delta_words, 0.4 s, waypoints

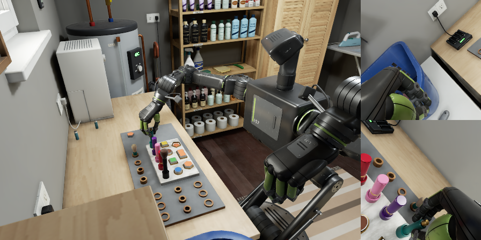R -146 572 903, -2 100 0, -80 -2 -60, 7, tips 14 34 124, 24 57 125, 6 56 126, -10 43 56, -22 41 51. L 182 369 345, 0 100 -1, 97 0 23, 0, tips 15 -41 123, 24 -49 125, 6 -50 125, -10 -41 61, -22 -40 55. Camera 674, -2 49 87, 100 3 0

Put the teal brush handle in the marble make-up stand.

R down 19 tipaway 0 close 7t500511496i499494498m500494497r500500500l500500500 L right 1 near 1t501498499i499501499m500501499r500500500l500499500
